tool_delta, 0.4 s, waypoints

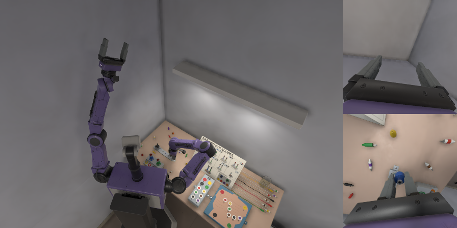R 14 1487 884, 1 100 0, -21 0 -98, 26. L -250 417 824, 38 -87 31, 65 48 59, 94. Base. Camera 1577, -1 73 68, 100 1 0

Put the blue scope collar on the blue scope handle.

R354520456500500451474 L500501500 B500500500
